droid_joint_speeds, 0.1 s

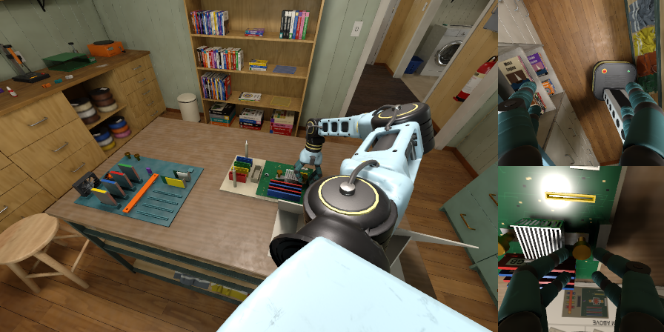R joints 75 103 -110 73 -67 69 -62, 211 -639 75, -8 20 -98, -92 -40 0, 30, tips 18 -23 131, 19 23 132, -19 23 131, -19 -22 131. L joints 99 104 -96 139 -90 93 -55, 300 357 231, 0 0 -100, 0 -100 0, 112, tips 19 66 131, 19 -66 131, -19 -66 131, -19 66 131. Torso joints 755. Base. Head -55 44. Camera 98 -68 659, 41 -59 -70, -82 -57 0

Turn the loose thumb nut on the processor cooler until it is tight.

[-0.03, 0.01, 0.11, 0.25, -0.64, 0.04, -1.64, 0.73, 0.000, 0.000, 0.000, 0.000, 0.000, 0.000, 0.000, 0.000, 0.000, 0.000, 0.000, 0.000, 0.01, 0.00, 0.01, 0.00, 0.01, 0.01, 0.00, 0.00, 0.000, 0.000, 0.000, 0.000, 0.000, 0.000, 0.000, 0.000, 0.000, 0.000, 0.000, 0.000, -0.004, 0.000, 0.000, 0.00, 0.00, 0.00]
